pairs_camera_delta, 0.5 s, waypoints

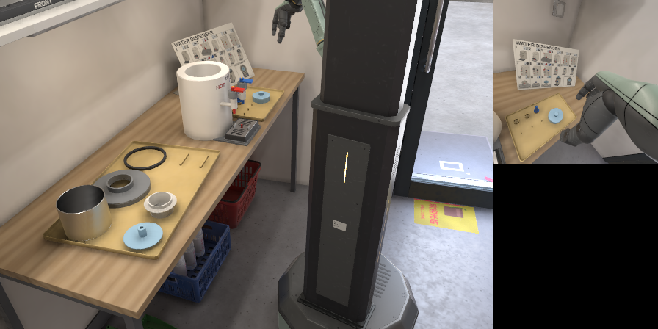R 127 -540 1796, -22 84 50, -18 -54 82, 56, tips 20 5 148, 19 107 150, 8 52 90, -13 48 80. Base. Camera 1683, -4 -83 -55

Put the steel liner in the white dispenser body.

position x=-1 y=+0 z=+1 rotation rx=+0.0 ry=+0.1 rz=-0.1 grip=-1 thumb thumb_x=+0 thumb_y=+0 thumb_z=+0 index index_x=+0 index_y=+0 index_z=+0 middle middle_x=+0 middle_y=+0 middle_z=+0 ring ring_x=+0 ring_y=+0 ring_z=+0 | base forward=-88 left=+7 turn_left=-9.5
